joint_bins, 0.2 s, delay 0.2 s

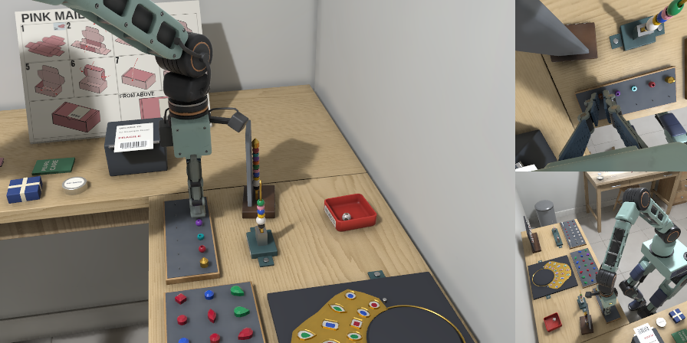R joints 5 38 33 99 -26 51 46, 508 168 35, -1 0 -100, -11 -99 1, 11. Torso joints 322. Base. Camera 404 -637 594, 22 82 -52, 96 -27 -2

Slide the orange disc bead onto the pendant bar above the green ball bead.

135 120 132 119 135 144 117 12 128 128 128 128
